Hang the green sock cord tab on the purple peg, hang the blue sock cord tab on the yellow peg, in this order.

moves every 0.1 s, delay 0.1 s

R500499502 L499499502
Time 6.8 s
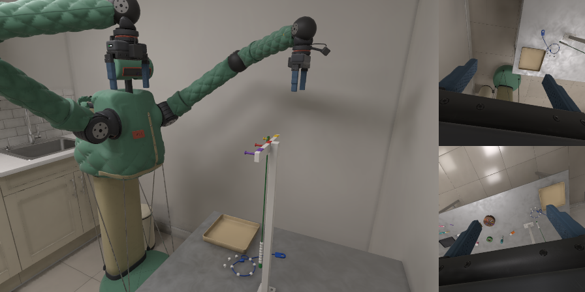C515 R433509446500600500552500586110e309477431 L578513501500600500449500414110e523480615

hold
R501498502501502499500
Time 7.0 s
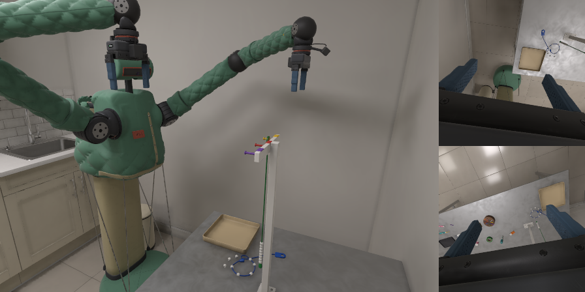C515 R433509446500600500552500586110e309477431 L578513501500600500449500414110e523480615

R504498502503506498500
R508498502506510497500
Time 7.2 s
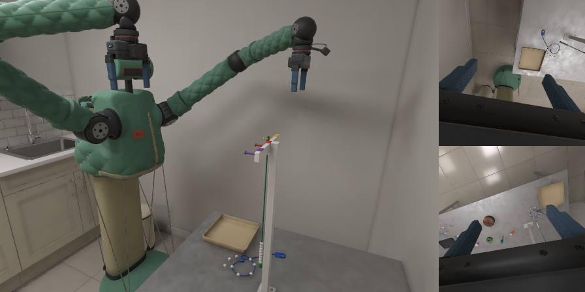C515 R434509446501600502554498584110e309477431 L578514501500600500449500414110e523480615

R514498503510516495500
R521498502513521492460
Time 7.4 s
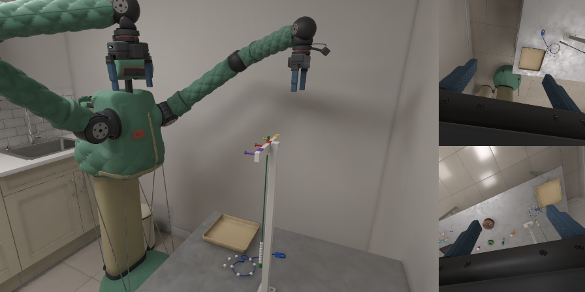C515 R436509446504600507561492579110e310477431 L578513501500600500449500414110e523480615

R526499501514524491460
R529500500515526491460
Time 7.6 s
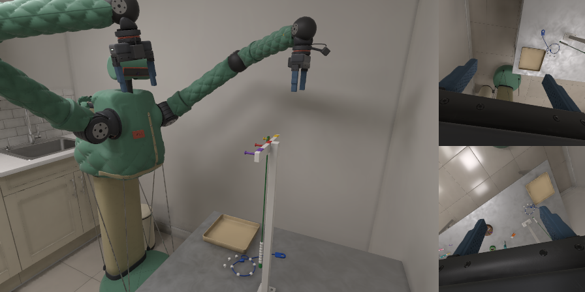C515 R441509446512598516573480566079e310478430 L578514501500600500449500414110e523480615

R531502500516526490472 L500498503
R532504500516526490500
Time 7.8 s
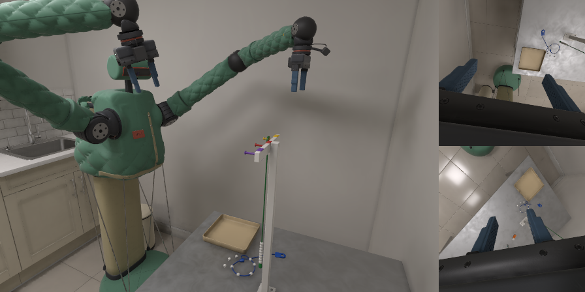C515 R448510445521595524582469548042e311478429 L578514501500600500449500414110e523480615

R534507499516527490500
R534509499516527490500
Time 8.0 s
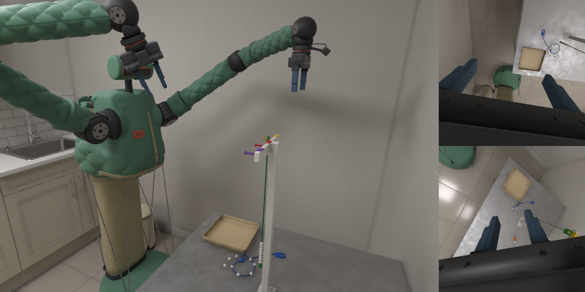C515 R455511445533589530587459526042e311480428 L578513501500600500449500414110e523480615

R533510498516527490500 L499499502
R533511497516526490500
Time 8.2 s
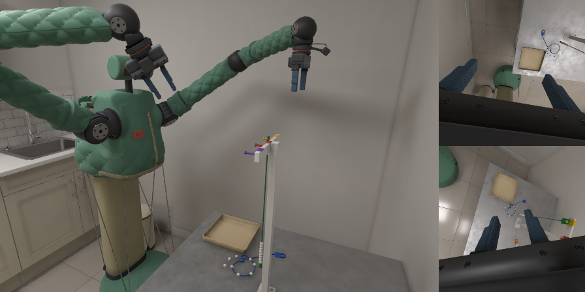C515 R463513444545583533587451503042e312481427 L578513501500600500449500414110e523480615

R533511497516527489500
R532511496515527490500
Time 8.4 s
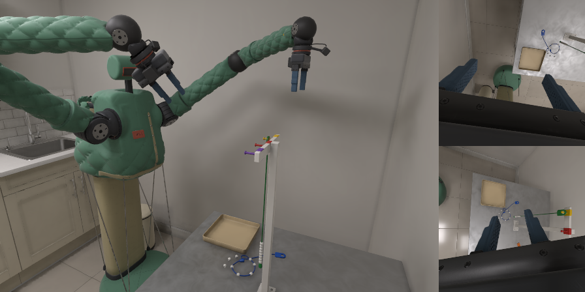C515 R470516443557575533582447480042e312482426 L578513501500600500449500414110e523480615

R532511496516527490500e515485505
R532511496516526490500
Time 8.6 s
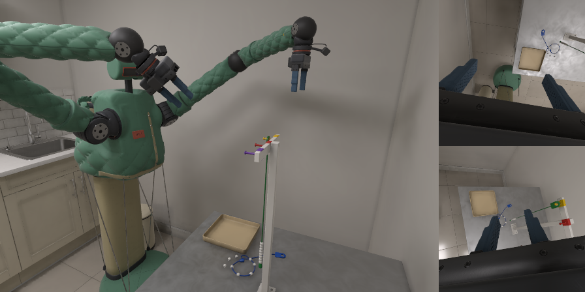C515 R478519442568568528572445457042e312481427 L578514501500600500449500414110e523480615

R532512495515526490500
R531512495515527490500
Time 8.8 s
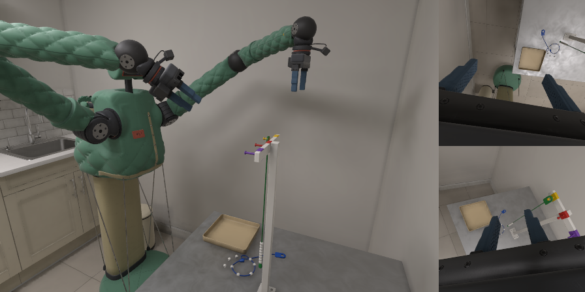C515 R485522441577559522558448438042e315476430 L578513501500600500449500414110e523480615

R531511495515527491500
R530512495515526491500
